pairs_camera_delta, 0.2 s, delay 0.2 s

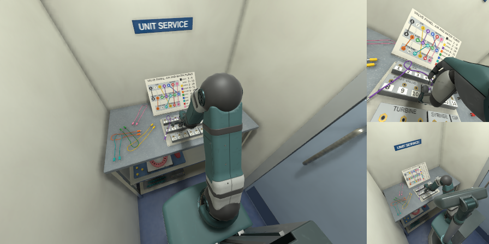R -25 -1 866, -24 49 84, 0 -87 50, 12, tips 18 28 107, 17 67 108, 6 43 74. Base. Head -19 47. Camera 740, 0 -68 -73

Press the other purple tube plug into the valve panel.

position x=-59 y=+41 z=-3 rotation rx=+4.4 ry=-2.3 rz=-38.5 grip=+1 thumb thumb_x=+0 thumb_y=+0 thumb_z=+0 index index_x=+0 index_y=+0 index_z=+0 middle middle_x=+0 middle_y=+0 middle_z=+0 | base forward=+0 left=+0 turn_left=+0.0
